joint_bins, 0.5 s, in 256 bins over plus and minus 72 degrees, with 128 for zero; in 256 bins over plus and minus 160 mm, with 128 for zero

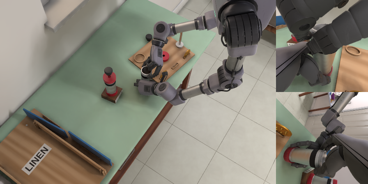R joints -20 -7 93 -127 65 26, 324 -2 130, 64 29 -71, -41 91 0, 55, tips 14 11 124, 24 81 125, 5 82 125, -11 40 63, -27 38 57. L joints -14 -8 63 -109 30 125, 330 -2 20, -5 -61 -79, -100 9 0, 54, tips 15 -10 124, 23 -79 125, 5 -80 125, -12 -43 56, -28 -40 50. Torso joints 659. Base. Camera 377 876 1419, 0 -51 -86, -100 1 -1

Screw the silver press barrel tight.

165 134 96 115 192 88 138 129 132 128 128 124 128 128 124 128 128 128 130 128 128 130 167 137 91 103 188 100 104 128 128 128 128 128 128 128 128 128 128 128 128 128 128 128 128 128 128 128
